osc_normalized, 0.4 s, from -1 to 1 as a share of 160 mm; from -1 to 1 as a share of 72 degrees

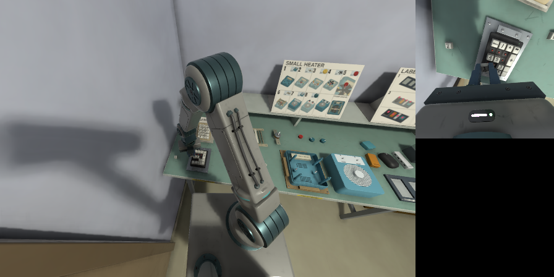R 401 248 80, 0 0 -100, 23 -97 0, 17. Base. Camera -2 151 766, 60 1 -80, 1 -100 0

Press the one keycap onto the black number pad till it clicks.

[-0.029, -0.056, -0.052, -0.003, -0.001, -0.250, 0.76, 0.000, 0.000, 0.000]
